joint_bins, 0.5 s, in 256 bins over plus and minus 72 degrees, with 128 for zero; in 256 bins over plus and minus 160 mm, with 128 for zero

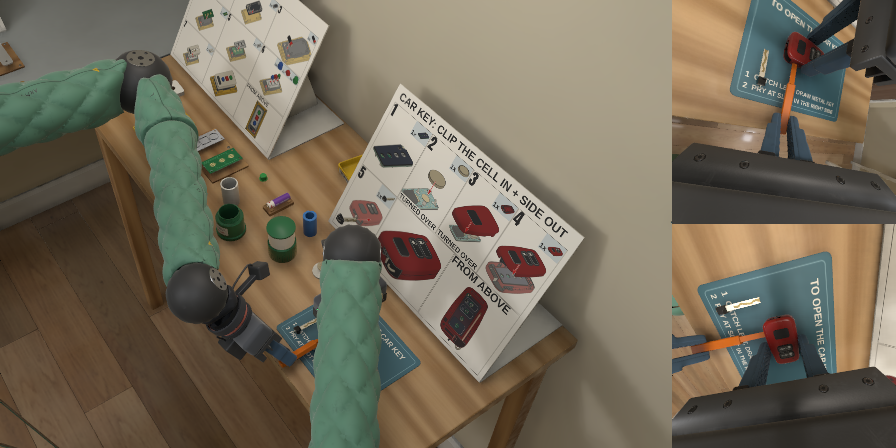R joints 79 44 -82 107 82 -92 141, 755 -175 25, 0 0 -100, 98 18 0, 39. L joints 80 19 -91 120 44 -82 -61, 643 -169 26, 52 -25 -81, 16 -91 38, 11. Torso joints 545. Base. Camera 423 -793 1116, 29 58 -76, 90 -43 1

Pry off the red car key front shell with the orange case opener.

130 128 130 129 130 125 128 73 128 128 128 129 128 128 128 17 128 128 128 128
